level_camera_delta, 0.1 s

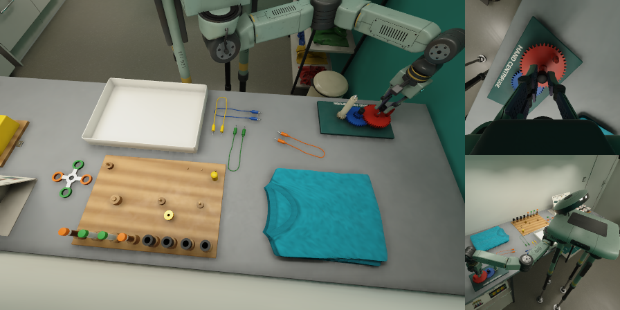R 561 623 504, 0 100 1, 54 1 -84, 18. Base. Camera 720, 0 90 44, 100 0 0

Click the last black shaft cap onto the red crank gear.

R501504499499500499482 B500500500
